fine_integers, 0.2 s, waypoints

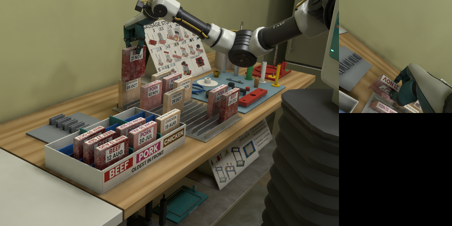R 496 -578 259, 0 0 -100, 73 -69 0, 8, tips 15 30 124, 15 61 126, 7 45 63, -10 42 57, -22 41 51. Base. Camera 616 878 638, -16 -91 -39, -99 15 6
49648,-57784,25855,28852,12405,-7,833,1487,2954,12425,1535,6118,12566,675,4455,6275,-1021,4156,5662,-2169,4101,5137,0,0,0

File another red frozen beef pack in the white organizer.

52150,-52815,25734,28860,12417,-39,0,1619,4416,11998,1750,4686,12074,667,4403,6334,-1044,4174,5651,-2160,4184,5050,19,-16,0
